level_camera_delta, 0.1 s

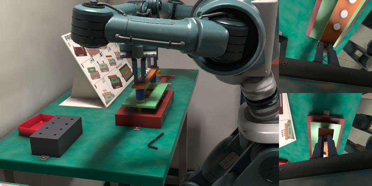R 37 307 1217, 0 100 -1, 100 0 7, 12. L -10 307 1032, 0 100 0, 100 0 -3, 12. Base. Camera 456, -1 32 95, 100 3 0

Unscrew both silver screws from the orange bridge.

R500500501500440501488 L499500503501440501488 B500500500
